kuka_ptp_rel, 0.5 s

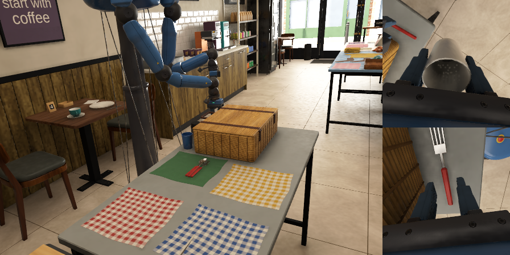R joints -50 20 59 -3 -76 -43, 392 138 857, 7 0 -100, -100 -6 -7, 36. L joints 17 -17 128 0 -111 8, 310 285 1010, 0 0 -100, -42 91 0, 59. Torso joints 845. Base. Camera 1171 -1452 1451, -49 80 -34, 86 50 -7

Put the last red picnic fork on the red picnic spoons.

R: PTP_REL {A1 0.30, A2 2.20, A3 -7.95, A4 -0.11, A5 5.72, A6 0.54}
R: GRIP(26.8)
L: GRIP(56.4)
